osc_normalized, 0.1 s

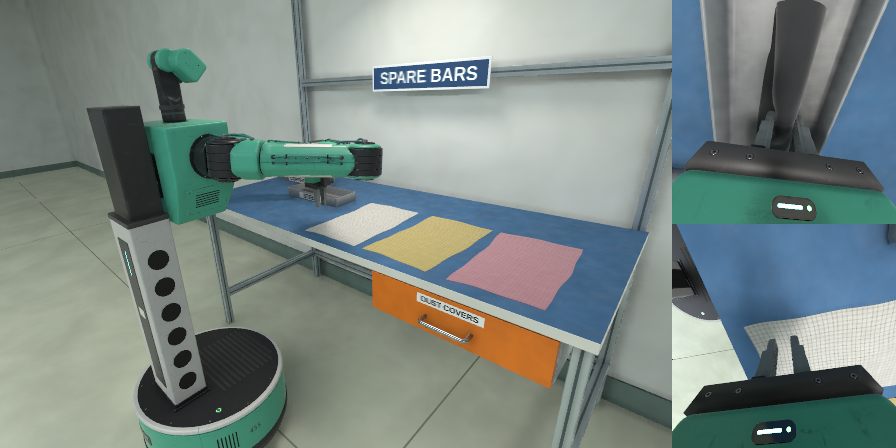R 475 -213 893, 0 0 -100, 100 -3 0, 20. L 720 57 824, -1 0 -100, -100 1 1, 27. Base. Camera -477 -1220 1332, 67 65 -36, 68 -73 -5

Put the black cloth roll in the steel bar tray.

[0.000, 0.000, 0.000, 0.000, 0.000, 0.000, 0.64, 0.006, 0.000, 0.000, 0.000, 0.000, 0.000, 0.67, 0.000, 0.000, 0.000]
